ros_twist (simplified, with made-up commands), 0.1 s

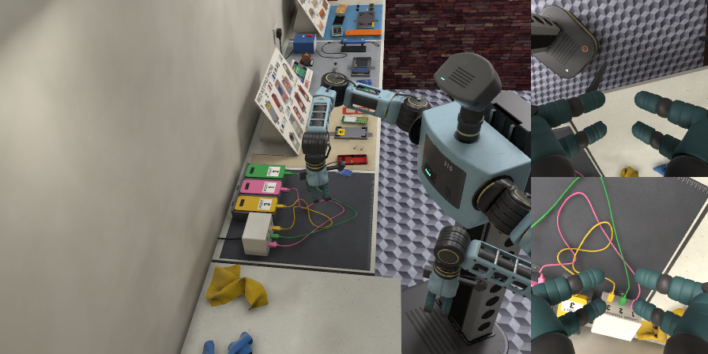R 431 -185 174, 0 -1 -100, 15 99 -1, 26, tips 19 -21 109, 19 21 109, -19 21 109, -19 -22 109. L 312 318 201, 0 0 -100, 70 71 0, 26, tips 19 21 109, 19 -21 109, -19 -21 109, -19 21 109. Base. Camera 844 914 1321, -17 -73 -66, -94 31 -11

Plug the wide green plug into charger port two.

finished: true
